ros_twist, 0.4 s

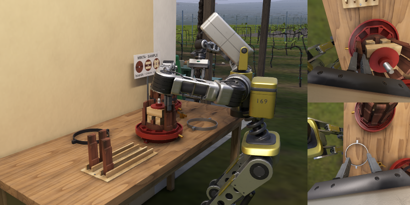R 299 -195 272, 1 32 -95, 100 0 1, 48. L 377 93 179, 1 0 -100, 84 -55 0, 11. Base. Camera -100 1476 598, 36 -90 -26, -93 -37 -1

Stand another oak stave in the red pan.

right_twist: {linear: {x: 0.000, y: 0.000, z: 0.000}, angular: {x: 0.00, y: 0.00, z: 0.00}}
right_gripper: {position: 0.048}
left_twist: {linear: {x: 0.000, y: 0.000, z: -0.002}, angular: {x: -0.01, y: 0.00, z: -0.02}}
left_gripper: {position: 0.026}
cmd_vel: {linear: {x: 0.000, y: 0.000}, angular: {z: 0.000}}
